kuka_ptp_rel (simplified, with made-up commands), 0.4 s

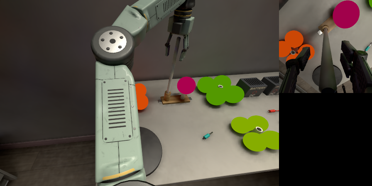R joints -10 120 86 57 66 108 -14, 771 -228 308, 0 0 -100, -62 -78 0, 60. Torso joints 609. Base. Head -6 42. Camera 239 -9 565, 74 -8 -67, -11 -99 0

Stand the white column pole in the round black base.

PTP_REL {A1 0.42, A2 -0.10, A3 0.20, A4 -0.55, A5 0.18, A6 0.04, A7 0.22}
